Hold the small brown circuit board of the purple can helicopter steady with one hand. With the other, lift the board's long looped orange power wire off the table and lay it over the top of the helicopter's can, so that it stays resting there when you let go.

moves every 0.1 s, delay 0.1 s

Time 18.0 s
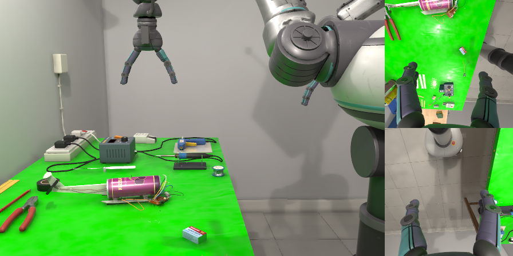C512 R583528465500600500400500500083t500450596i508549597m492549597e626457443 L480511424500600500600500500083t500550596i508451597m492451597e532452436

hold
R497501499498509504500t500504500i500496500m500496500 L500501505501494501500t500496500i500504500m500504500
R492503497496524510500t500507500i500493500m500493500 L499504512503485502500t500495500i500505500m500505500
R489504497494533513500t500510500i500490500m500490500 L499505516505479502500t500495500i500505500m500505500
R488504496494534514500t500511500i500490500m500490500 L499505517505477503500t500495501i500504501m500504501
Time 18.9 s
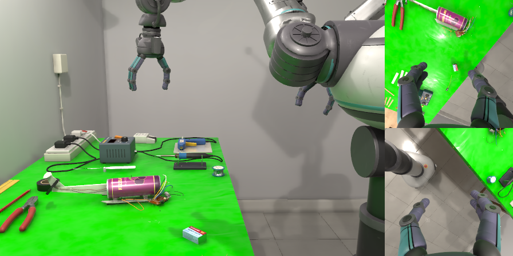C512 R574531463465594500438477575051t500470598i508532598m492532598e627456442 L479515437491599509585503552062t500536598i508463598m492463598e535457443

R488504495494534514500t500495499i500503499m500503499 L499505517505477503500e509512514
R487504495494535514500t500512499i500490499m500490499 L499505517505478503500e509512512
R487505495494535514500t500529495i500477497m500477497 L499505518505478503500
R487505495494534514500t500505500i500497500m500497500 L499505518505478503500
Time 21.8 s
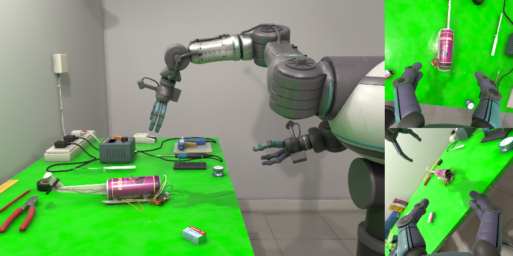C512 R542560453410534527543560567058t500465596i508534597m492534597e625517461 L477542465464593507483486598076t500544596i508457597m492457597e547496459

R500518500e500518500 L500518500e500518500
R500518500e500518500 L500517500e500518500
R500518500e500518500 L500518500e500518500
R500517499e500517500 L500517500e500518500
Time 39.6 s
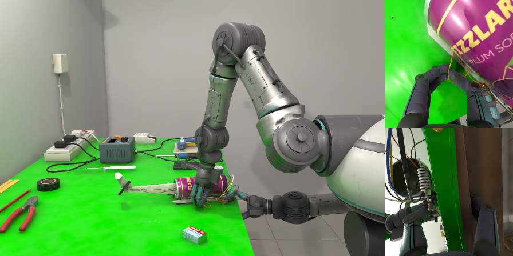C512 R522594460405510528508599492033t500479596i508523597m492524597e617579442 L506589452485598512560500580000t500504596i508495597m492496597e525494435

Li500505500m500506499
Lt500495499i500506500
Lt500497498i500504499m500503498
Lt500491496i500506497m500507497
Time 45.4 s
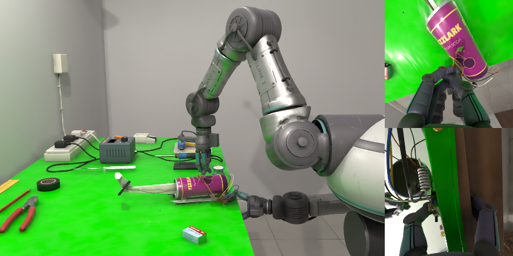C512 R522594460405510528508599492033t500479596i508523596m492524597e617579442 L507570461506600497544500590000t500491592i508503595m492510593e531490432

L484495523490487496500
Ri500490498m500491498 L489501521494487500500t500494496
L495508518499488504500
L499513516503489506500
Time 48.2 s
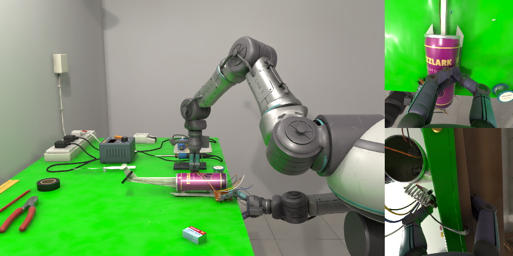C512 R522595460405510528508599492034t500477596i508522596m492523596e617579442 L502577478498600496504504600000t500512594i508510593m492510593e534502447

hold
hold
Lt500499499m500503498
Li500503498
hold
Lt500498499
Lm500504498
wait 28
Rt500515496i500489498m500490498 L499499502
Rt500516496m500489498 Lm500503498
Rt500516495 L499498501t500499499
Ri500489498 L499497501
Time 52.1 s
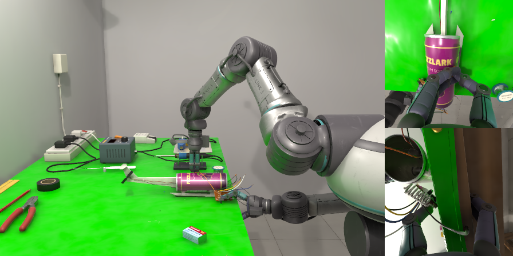C512 R522595460405510528508599492034t500477596i508522596m492523596e617579442 L502577478498600496504504600000t500512593i508510592m492510593e534502447

Rt500510497i500494499m500494499 L499494501
Rt500498500i500504501m500503501 L499491500
Rt500490500i500510500m500510500 L499490498500501500500
R502499500t500489500i500511500m500511500 L500491495500502500500
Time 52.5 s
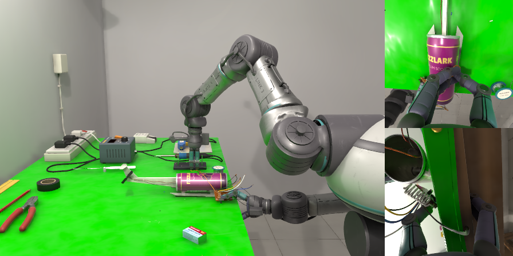C512 R522595460405510528508599492038t500475596i508524597m492524597e617579442 L502574478498600496504504600000t500513593i508510592m492510592e535500446

R507499498t500490500m500511500 L501492492500504501500t500500501i500501500m500501500
R511499496t500495500m500504500 L501492490500506501500t500504501i500498502m500497502
R514499496t500499500 L501493489500506500500t500505501i500497502m500496502
R513499496t500501500 L500493489500506500500
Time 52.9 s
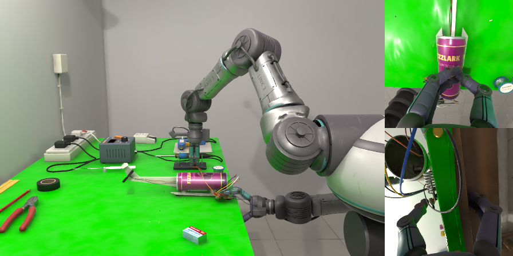C512 R525594459405510528508599492058t500464596i508533597m492534597e622579444 L502571474497600496511504599000t500515595i508510593m492511592e536496442

R508499497m500499500 L500496493
Rt500501500 Lm500499501
Lt500498500i500501500m500501500
Lt500499501i500487503m500487503
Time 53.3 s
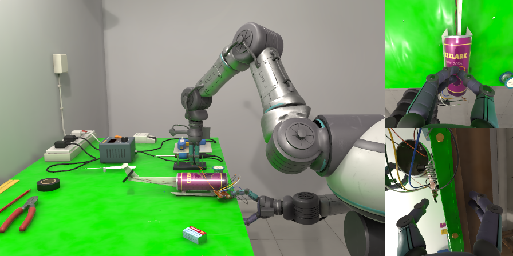C512 R528594458405510528508599492057t500465596i508533597m492534597e624579444 L502570472497600496515504599000t500518595i508508594m492507594e536495441

Lt500497502
Lt500497501i500488502
Lt500496500
Lt500494500
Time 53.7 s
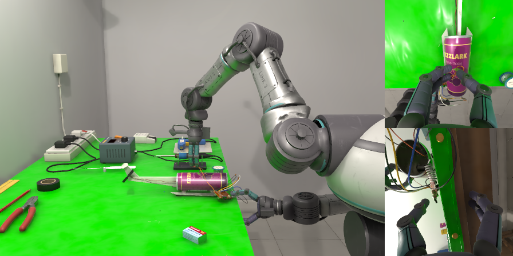C512 R528594458405510528508599492057t500466596i508533597m492534597e624579444 L502570472497600496515504599008t500515596i508497597m492496597e536495441

hold
Lt500495500
Lt500495500
Lt500496499i500504499m500504499
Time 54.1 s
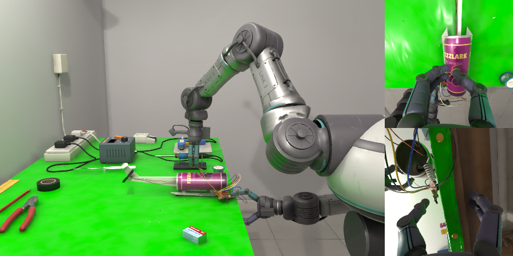C512 R528594458405510528508599492057t500466596i508533597m492534597e624579444 L502570472497600496515504599004t500510596i508495597m492495597e536495441

Lt500492496i500508497m500508497
Lt500499500i500501500m500501500
Lt500500501i500497501m500497501
hold
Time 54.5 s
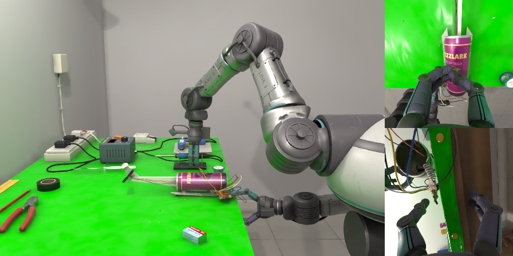C512 R528594458405510528508599492057t500466596i508533597m492534597e624579444 L502570472497600496515504599000t500505595i508498596m492498596e536495441

hold
hold
L500499500t500502500i500498500m500498500
L500498500t500505500i500495500m500495500
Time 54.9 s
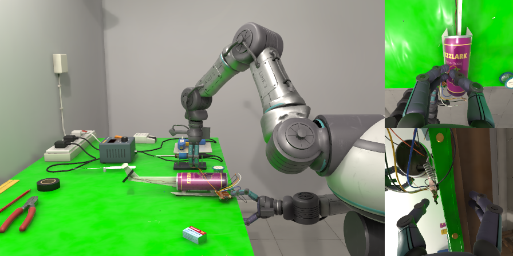C512 R528594458405510528508599492057t500466596i508533597m492533597e624579444 L502569472497600496515504599000t500506596i508495597m492495597e536495441

L500497500t500508500i500491500m500492500
Lt500510500i500489500m500489500
Lt500512500i500488500m500488500
Lt500511500i500489500m500488500
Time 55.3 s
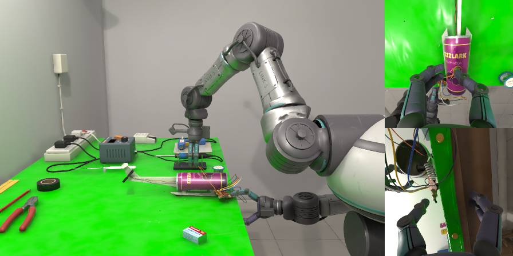C512 R528594458405510528508599492057t500466596i508533597m492533597e624579444 L502569472496600496515504599020t500516596i508485597m492485597e536495441

Lm500492500
hold
hold
hold
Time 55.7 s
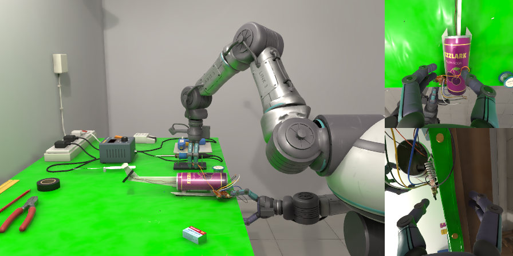C512 R528594458405510528508599492057t500466596i508533597m492533597e624579444 L502569472497600496515504599035t500524596i508477597m492477597e536495441

hold
Rt500499500m500501500
R501500501500501500500t500496500i500504500m500504500 L501500499
R502500502500503500500t500494500i500506500m500506500 L503501499
R502500502500503500500 L503501499
R501501502500503500500 L503501499
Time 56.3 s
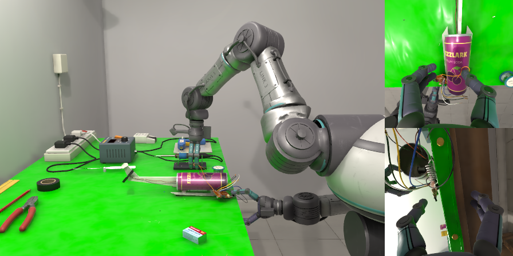C512 R529594459406510531508599492066t500461596i508538597m492538597e624580444 L503569472497600496515505599036t500524596i508477597m492477597e536495441

R501501502500503500500 L503501500
R502500502500503500500i500501500 L503502500
R502500503500503500500 L503502499
R501501502500503499500 L503501499
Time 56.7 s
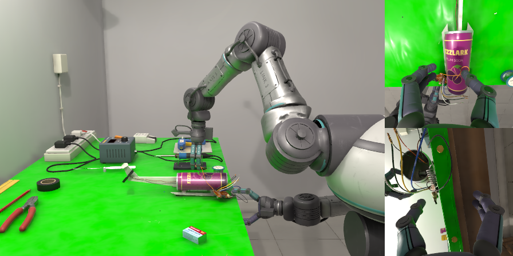C512 R529595460407510536508599492068t500460596i508539597m492539597e624580444 L504570472496600496515505599036t500524596i508477597m492477597e537494441

hold
hold
hold
hold
Re499495505
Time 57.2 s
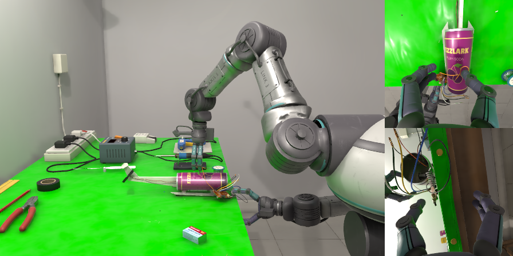C512 R529595460408511537508599491068t500460596i508540597m492539597e624580444 L505570471496600496515504599036t500524596i508477597m492477597e537494441

Rt500499500m500501500e498491508
R496499502500500502500t500498500i500502500m500502500
R490500504501500504500
R487501505502500505500e486506488
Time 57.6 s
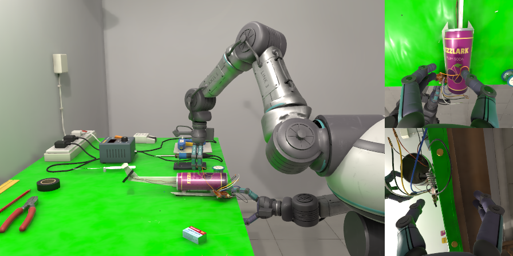C512 R527595461407508537505600492071t500458596i508541597m492541597e621579444 L505570472496600496515504599036t500524596i508477597m492477597e537494441

R487501505502500505500
R488501504501500504500
R489501504501500502500
R491500504
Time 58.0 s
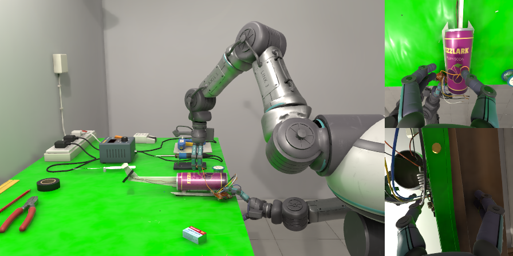C512 R522596463407502537500600494073t500458596i508541597m492542596e615580439 L505570471496600496515504599036t500524596i508477597m492477597e537494441

R491499503t500501500i500499500m500499500
R491499502t500505500i500496500m500495501 L499501500
R492498500t500505500i500495500m500490502
Ri500495500m500488503
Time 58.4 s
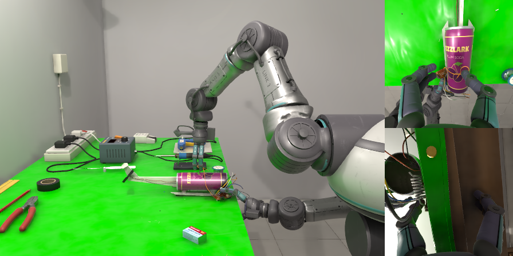C512 R521597464407504536502600494068t500461596i508538597m492542593e613580439 L505570471496600496515504599036t500524596i508477597m492477597e538494441

Rt500502500i500495500m500488504
Ri500495500m500487504
Rt500502500i500495500
Rt500502500i500495500
Rt500502500i500495500
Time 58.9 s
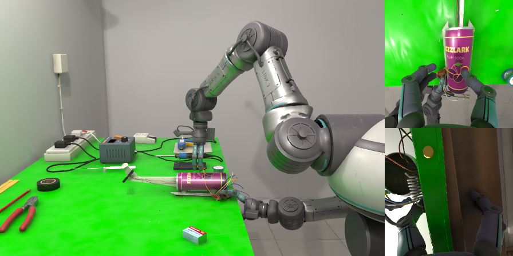C512 R521597465407505536502600494062t500463596i508532597m492541593e613580439 L505570471496600496515504599036t500524596i508477597m492477597e537494441

Rt500498500i500495500
Ri500495500
Rt500498500i500495500m500492504
Ri500495500
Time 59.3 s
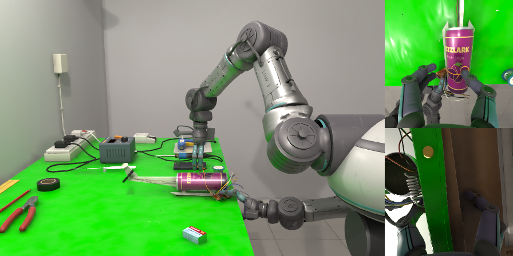C512 R521597465407505536503600494060t500462596i508527597m492541593e613580439 L505570471496600496515504599036t500524596i508477597m492477597e537494441

Ri500495500
Ri500495500
Ri500495500
R494495499i500495500
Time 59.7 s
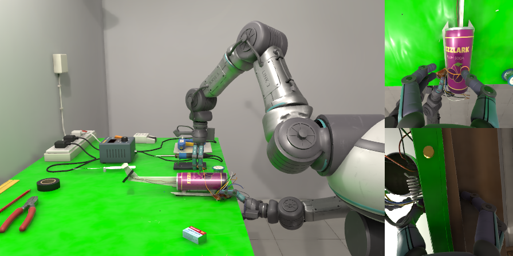C512 R521597465407505536502600494058t500462596i508521597m492541592e613580439 L505570471496600496515504599036t500524596i508477597m492477597e537494441

Ri500495500
Ri500495500
Ri500495500
Ri500495500
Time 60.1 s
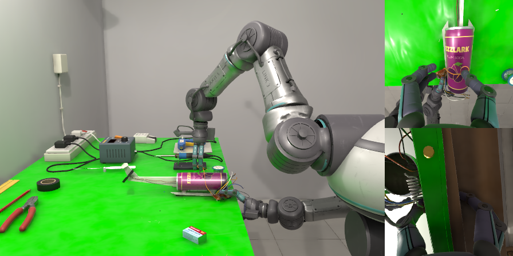C512 R521597465407505536502600494056t500461596i508516597m492541592e613580439 L505570471496600496515504599036t500524596i508477597m492477597e537494441

Ri500495500
Rt500507500i500498499m500490504
Rt500513500i500494498m500486504
Rt500518499i500490496m500481504
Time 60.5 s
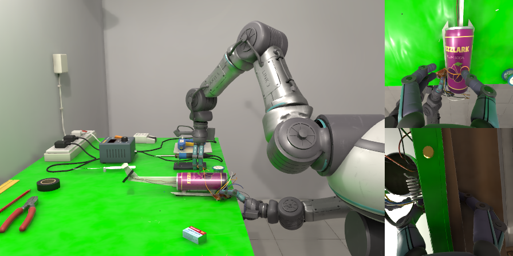C512 R521597465407504536502600494054t500463596i508514597m492541592e613580439 L505570471496600496515504599036t500524596i508477597m492477597e537494441

Rt500519499i500488496m500479504
Rt500517499
hold
hold
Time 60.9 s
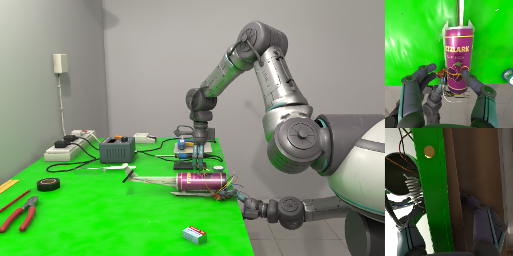C512 R521597465407505536503600494050t500467596i508514597m492541592e613579439 L505570471496600496515504599036t500524596i508477597m492477597e537494441

hold
hold
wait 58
R499495499t500513499i500491497m500483503
R502495499t500505500i500496499m500494502
